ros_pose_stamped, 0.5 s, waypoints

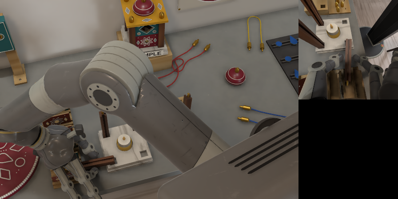R 461 201 862, -26 -56 -79, -91 41 1, 27, tips 0 -26 176, 30 125 157, 0 24 178, -30 125 157. Base. Camera -81 334 1931, 50 -29 -82, -49 -87 1
pose: {position: {x: 0.4605, y: 0.2007, z: 0.8617}, orientation: {x: 0.517, y: -0.793, z: 0.171, w: 0.275}}
gripper: {position: 0.0273}
thumb: {thumb_x: 0.0000, thumb_y: -0.0264, thumb_z: 0.1759}
index: {index_x: 0.0303, index_y: 0.1247, index_z: 0.1568}
middle: {middle_x: 0.0000, middle_y: 0.0242, middle_z: 0.1782}
ring: {ring_x: -0.0303, ring_y: 0.1246, ring_z: 0.1571}
base: {forward: 0.0000, left: 0.0000, turn_left: 0.000}

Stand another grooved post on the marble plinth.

pose: {position: {x: 0.4608, y: 0.2010, z: 0.8573}, orientation: {x: 0.517, y: -0.793, z: 0.170, w: 0.274}}
gripper: {position: 0.0221}
thumb: {thumb_x: 0.0000, thumb_y: -0.0224, thumb_z: 0.1759}
index: {index_x: 0.0303, index_y: 0.1250, index_z: 0.1568}
middle: {middle_x: 0.0000, middle_y: 0.0202, middle_z: 0.1782}
ring: {ring_x: -0.0303, ring_y: 0.1242, ring_z: 0.1575}
base: {forward: 0.0001, left: 0.0000, turn_left: 0.000}
